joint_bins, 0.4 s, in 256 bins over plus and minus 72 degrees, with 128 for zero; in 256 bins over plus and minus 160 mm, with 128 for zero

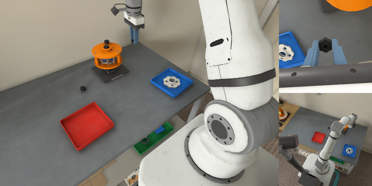R joints 13 34 91 1 56 -96, 625 -131 183, 0 1 -100, 99 -13 0, 23. Torso joints 481. Base. Camera 44 282 541, 55 -43 -72, -61 -80 0

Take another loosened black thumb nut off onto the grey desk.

135 137 132 128 115 200 1 128 128 128 128
